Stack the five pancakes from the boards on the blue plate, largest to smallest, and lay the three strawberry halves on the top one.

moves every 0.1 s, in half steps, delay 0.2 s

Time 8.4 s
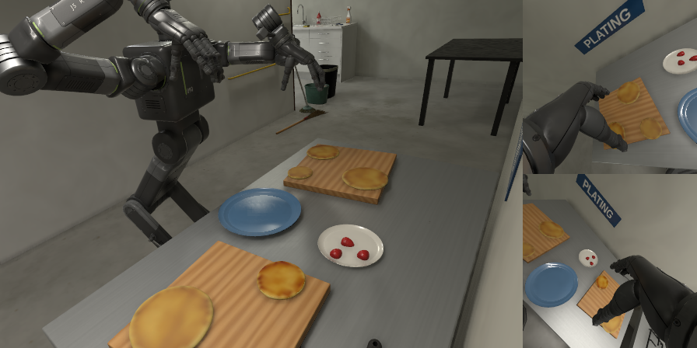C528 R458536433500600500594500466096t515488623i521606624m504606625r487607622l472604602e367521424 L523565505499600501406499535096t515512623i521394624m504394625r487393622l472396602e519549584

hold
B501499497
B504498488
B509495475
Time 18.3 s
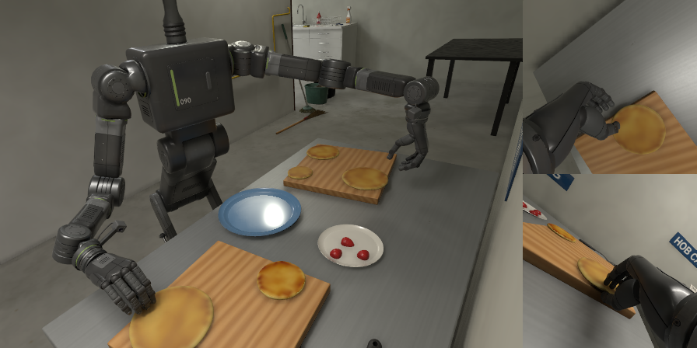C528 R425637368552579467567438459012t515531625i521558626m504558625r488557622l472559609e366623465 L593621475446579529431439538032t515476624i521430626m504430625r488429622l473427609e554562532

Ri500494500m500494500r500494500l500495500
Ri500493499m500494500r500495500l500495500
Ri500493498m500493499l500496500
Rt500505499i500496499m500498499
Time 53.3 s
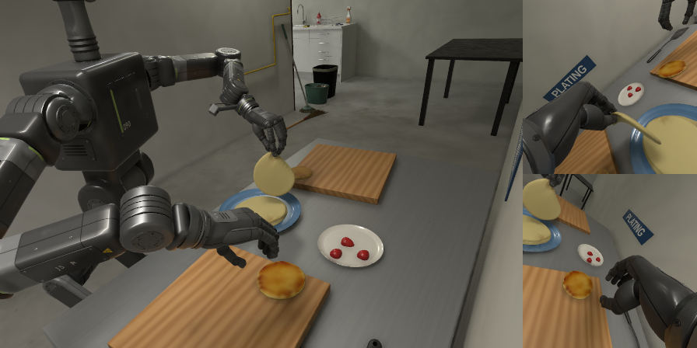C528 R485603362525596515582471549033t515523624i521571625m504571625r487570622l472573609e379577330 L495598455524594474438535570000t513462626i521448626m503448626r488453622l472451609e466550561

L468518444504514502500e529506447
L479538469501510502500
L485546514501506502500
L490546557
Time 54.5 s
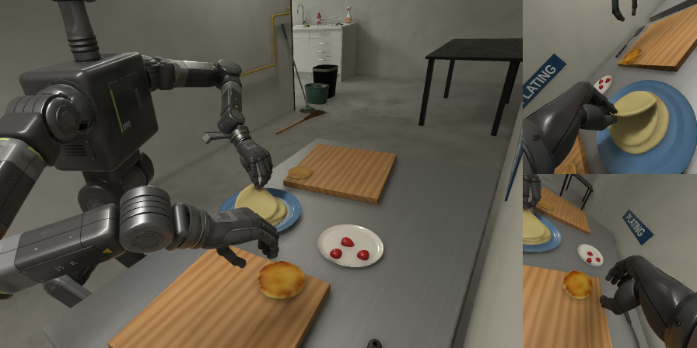C528 R485603362525596515582471549033t515523624i521571625m504571625r487570622l472573609e379577330 L484629464516596476448529580000t513462626i521448626m503448626r488453622l472451609e455566571

L500514512t502496499i500500499m501499500r500497500l500497500
Lt502501499i500491501m500494500r500492500l499493500
Lt501505499i500492500m500491500r500488500l500488500
L499498503t501505499i500491499r500491500
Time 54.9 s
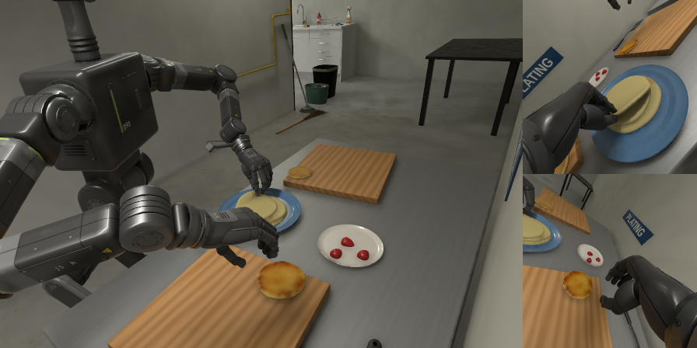C528 R485603362525596515582471549033t515523624i521571625m504571625r487570622l472573609e379577330 L483635469516596475448529580000t514462626i521448626m504447626r488451621l472449609e452568573

Lt500505499i500492498r500492500l500493500
Lt500502500i500496499r500496500l501496500
Li500499500
hold
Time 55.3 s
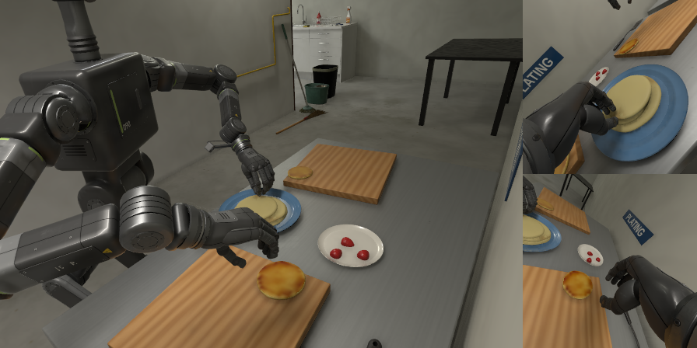C528 R485603362525596515582471549033t515523624i521571625m504571625r487570622l472573609e379577330 L483635469516596476448529580014t515468624i521438625m504439626r488439621l472438609e452568573

R504500507498498504500 L500500504t500502500i500498500m500497499r500497500l500497500
R509504515494494509500 L499500510i500498500
R518510526489490516500e555512506 L501492521
R528518539484486524500e589540523 L500478528
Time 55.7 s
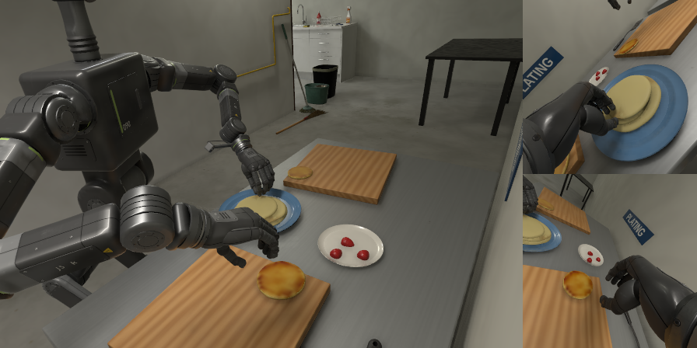C528 R485604363523596514582473550033t515523624i521571625m504571625r487570622l472573609e382576329 L483635469516596476448529580016t515469625i521437625m504438625r487437621l473435609e452568574

R535520549478482530500e612546535 L501468537t500502500i500499500m500499500r500499500l500499500
R542526561472478535500e633532546 L509448560t500507500i500493500m500493500r500494500l500494500
R551530572464474541500 L521422588500496500500r500494500l500494500
R552530574461474540500 L535410608500488500500
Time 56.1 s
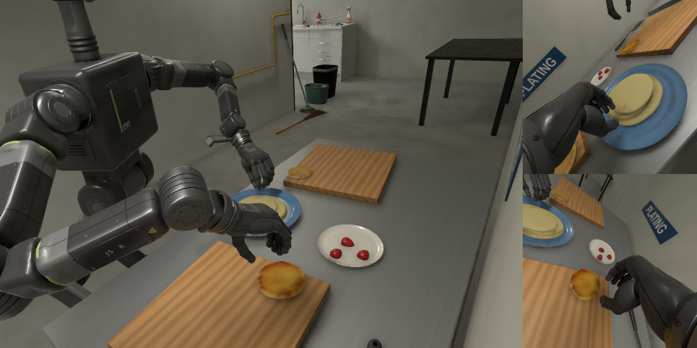C528 R491608371503600503579496562033t515523624i521571625m504571625r487570622l472573609e405584336 L483630476516596476448529580020t515471625i521436625m504436625r487435621l473433609e447559580

R547528574461474536500 L543412617498478501500i500499500
R543530570460474534500 L549420620498468501500e402464548
R540530567459474529500 L552430625501460502500
R534526556465478524500 L553450627501456502500
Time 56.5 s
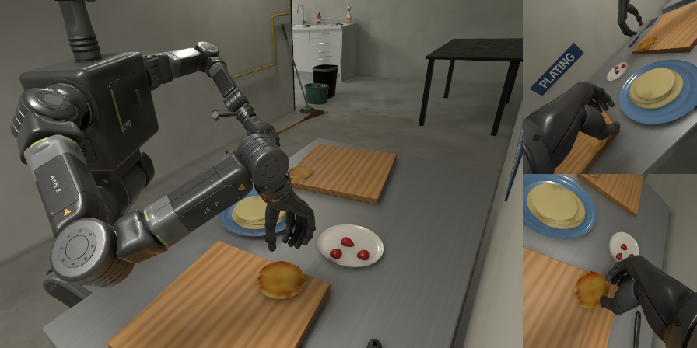C528 R501616385476593473561536571033t515523624i521571625m504571625r487570622l472573609e435583353 L492612499519595477439530573032t515477625i521430625m504429625r487429621l472428609e429544592

R524518539474484516500 L551472619500456500500
R511508519486492508500 L541490594500464500500
R503502505 L527496563502476499500
L514496531502488499500
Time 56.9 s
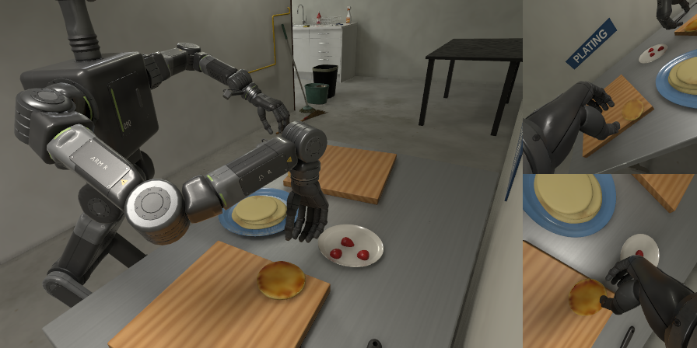C528 R507620395467579448542561567033t515523624i521571625m504571625r487570622l472573609e449579368 L504603526525596484419530551032t515477625i521430625m504429625r487429621l472428609e415546596

L503498510
L498498501500498500500
hold
hold
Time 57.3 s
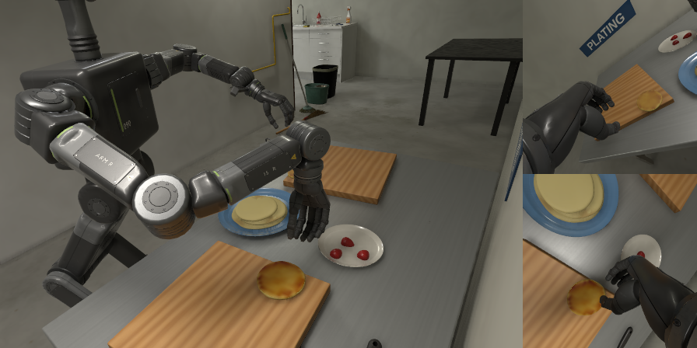C528 R507620395467579448542562566033t515523624i521571625m504571625r487570622l472573609e449579368 L507603532526596486415530544032t515477625i521430625m504429625r487429621l472428609e413546597

hold
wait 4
R498500497 L498496497
L495496496
hold
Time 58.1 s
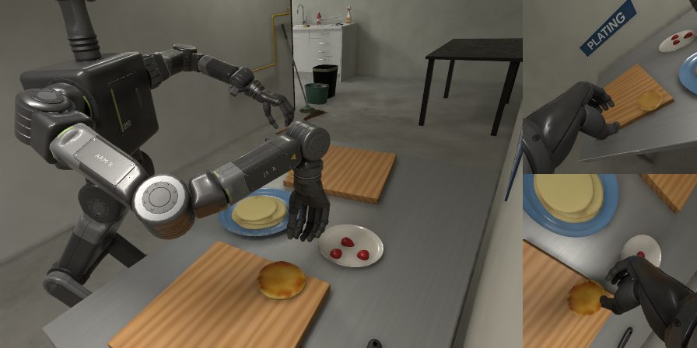C528 R507620395467579448542562567033t515523624i521571625m504571625r487570622l472573609e449579368 L507603532526596486415529544032t515477625i521430625m504429625r487429621l472428609e413546597

hold
L499498498
R496502498
R490522492
R486544485
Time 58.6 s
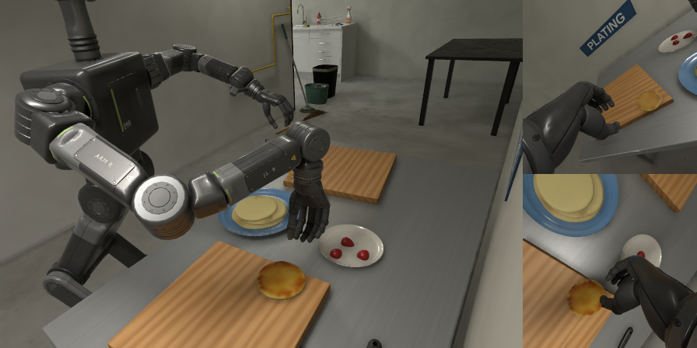C528 R507621395467579448542562567033t515523624i521571625m504571625r487570622l472573609e448579368 L506603532526596486415529544032t515477625i521430625m504429625r487429621l472428609e413547597

R486560481
R489562481499498498500
R489556486
R490544487500500500500
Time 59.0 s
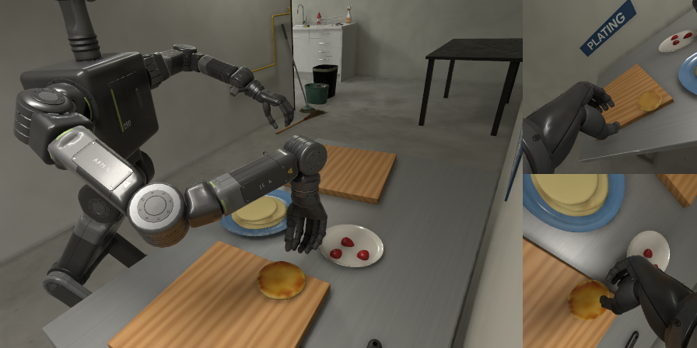C528 R505631392467579448542562566033t515523624i521571625m504571625r487570622l472573609e444584366 L506603532526596486415529544032t515477625i521430625m504429625r487429621l472428609e413547597

R489524481
R487508478t500502500i500498500m500497500r500498500l500497500
Rt500501500i500501500m500499500
R496500498t500501500i500501500r500495500l500495500
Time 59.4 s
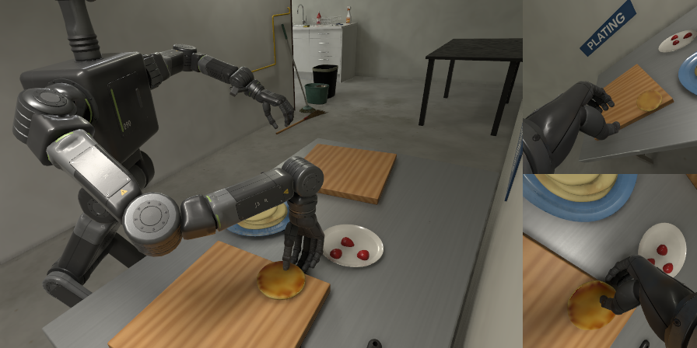C528 R503639389467578447542562566033t515523624i521571625m504571625r487570622l472573609e441587364 L507603532526596486415529544032t515477625i521430625m504429625r487429621l472428609e413547597

R501498502t500504500i500496500
R502498503r500495500l500495500
R502496503
R501494502t500504500i500496500r500495500l500495500
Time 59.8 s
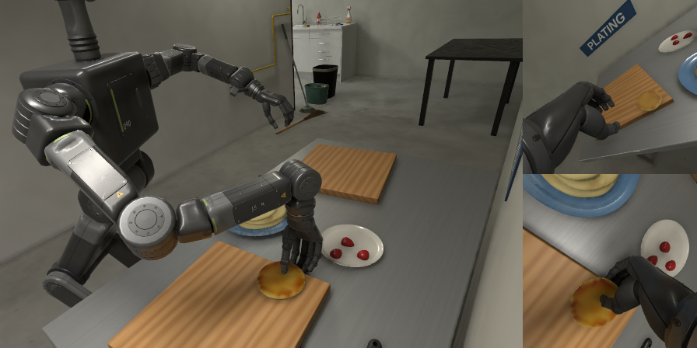C528 R503639389467579448542562566029t515526624i521569625m504569625r487566622l472568609e441587364 L506603532526596486415529544032t515477625i521430625m504429625r487429621l472428609e413547597

R501494502i500496500
R499494503t500506500i500496500r500495500l500495500
R498492501t500504500i500496500
R500490500t500504500i500496500
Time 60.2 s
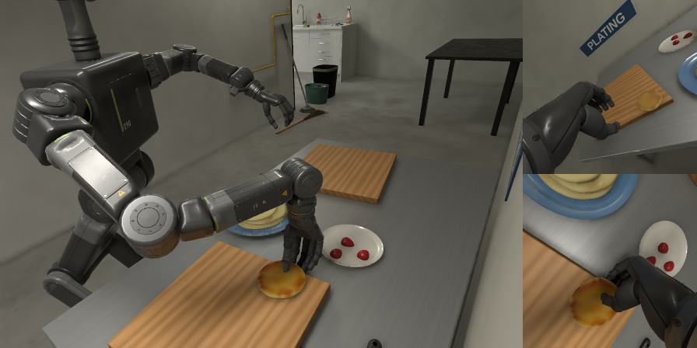C528 R503638389467579447542562566022t515530624i521563625m504569625r487560622l472562609e442587365 L506603532526596486415529544032t515477625i521430625m504429625r487429621l472428609e413547597

R499492498t500504500i500496500
R499496498t500501500i500499500m500499500r500502500l501502500
Rt500501500m500498500r500501500
Ri500499500l500501500
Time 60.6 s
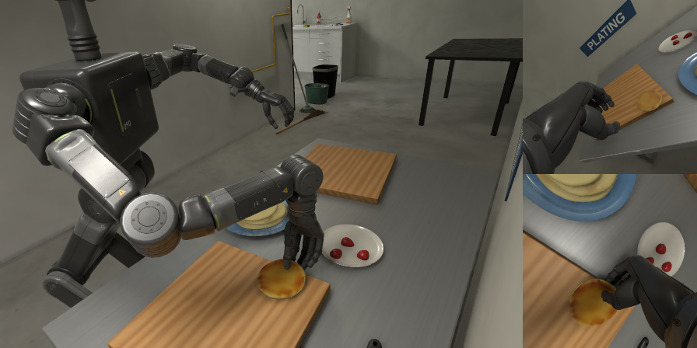C528 R503637390467579448542562566015t515534624i521559625m504569625r487558622l472559609e442586365 L506603532526596486415529544032t515477625i521430625m504429625r487429621l472428609e413547597

hold
Rt500501500m500499500r500499500l500499500
hold
Rt500502500m500499500l500499500
Ri500498500r500499500l500499500
Rm500499500
Ri500498499m500499500l500499500
Rt500500499i500500499m500499500r500501500l500501500
Rt500497500i500502500m500498500r500504500l500504500
Rt500495500i500504500m500497500r500506500l500506500
Rt500502500i500498500r500495500l500496500
